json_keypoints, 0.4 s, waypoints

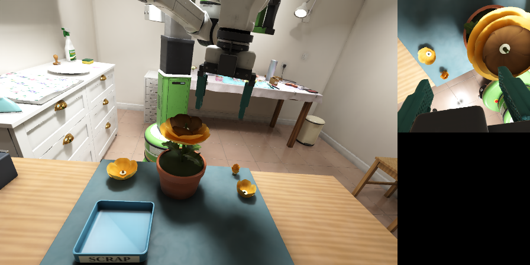R 801 -219 263, 0 0 -100, -64 -77 0, 87. Camera 1136 -459 410, -76 44 -47, 43 89 14
{"arm": {"points": [800.8, -218.8, 383.0, 835.4, -177.7, 263.0, 766.8, -260.2, 263.0]}}

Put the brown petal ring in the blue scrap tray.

{"arm": {"points": [768.1, -279.9, 368.4, 802.3, -239.0, 248.2, 733.6, -321.4, 248.5]}}
